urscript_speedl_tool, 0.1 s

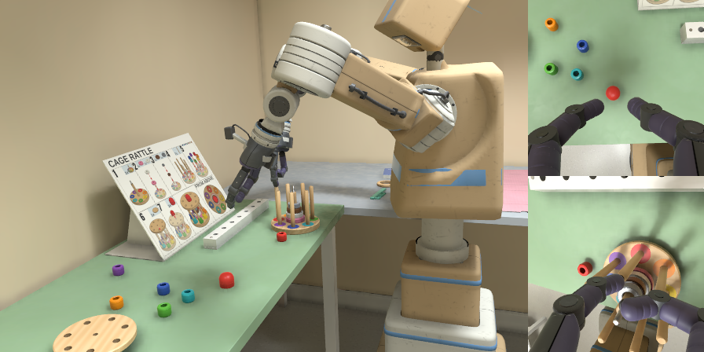R 11 360 1363, -14 93 -34, 36 37 86, 0, tips 0 0 146, 0 11 108. L -80 293 982, -46 87 19, 39 0 92, 22, tips 0 19 146, 0 -19 147. Base. Camera 495, -2 24 97, 100 7 0

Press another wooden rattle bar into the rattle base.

speedl(in_tool([0.000, 0.000, 0.000, 0.00, 0.00, 0.00]), a=5) # right
rq_move(255) # right
set_thumb([0.000, 0.000, 0.000]) # right
set_index([0.000, 0.000, 0.000]) # right
speedl(in_tool([0.000, 0.000, 0.000, 0.00, 0.00, 0.00]), a=5) # left
rq_move(209) # left
set_thumb([0.000, 0.000, 0.000]) # left
set_index([0.000, 0.000, 0.000]) # left
set_base([0.000, 0.000, 0.00])
